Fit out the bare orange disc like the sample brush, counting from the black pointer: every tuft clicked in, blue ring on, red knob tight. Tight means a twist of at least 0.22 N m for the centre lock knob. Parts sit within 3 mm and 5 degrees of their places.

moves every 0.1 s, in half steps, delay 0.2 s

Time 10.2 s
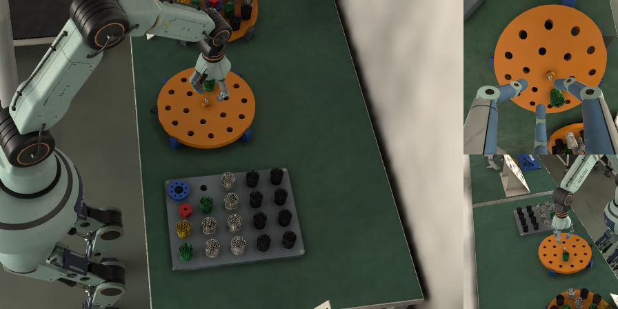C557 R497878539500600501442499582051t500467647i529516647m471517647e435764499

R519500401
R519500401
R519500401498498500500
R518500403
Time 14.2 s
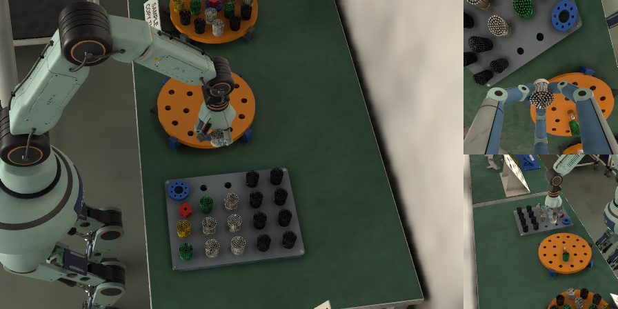C557 R498875507500600499441501581027t500481645i519511646m479512646e430758488

R462500594502502500500
R462500594
R462500592
R462502592502500502500
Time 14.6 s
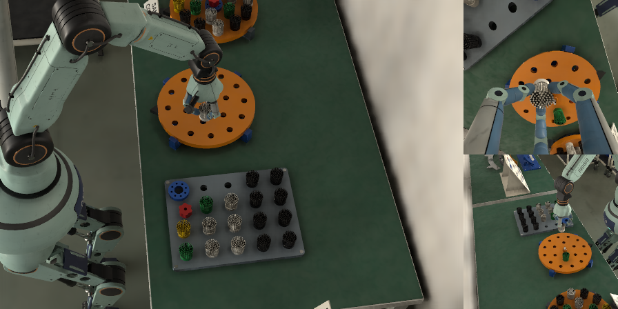C557 R489875528501600499442501581027t500481645i519511646m479512646e428758495

R464502589
R469502581
R475506562
R484510540502502500500
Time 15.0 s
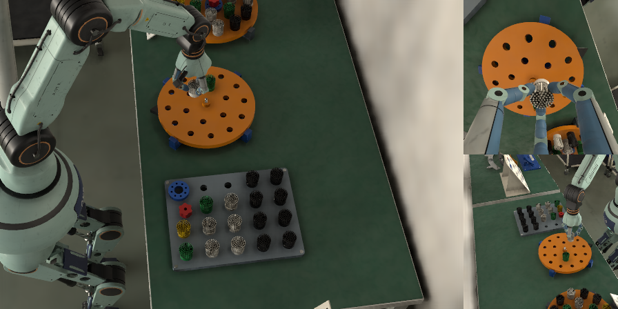C557 R481875548500600499442501581027t500481645i519511646m479512646e427760503

R492508519i465482474m536480473
hold
hold
hold
